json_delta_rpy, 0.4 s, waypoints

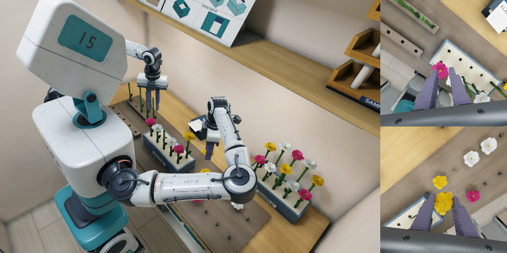R 434 -224 208, 0 0 -100, -74 -67 0, 35. L 402 116 261, 0 -1 -100, 67 -74 1, 24. Base. Camera -105 -583 945, 55 49 -68, 72 -69 9

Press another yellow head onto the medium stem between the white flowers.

{"right": {"position": {"x": -15.2, "y": 73.6, "z": 70.1}, "rotation": {"roll": 0.2, "pitch": 0.1, "yaw": 0.0}, "grip": 0.22}, "left": {"position": {"x": 28.8, "y": 124.6, "z": -2.3}, "rotation": {"roll": 0.4, "pitch": 0.0, "yaw": 0.0}}}
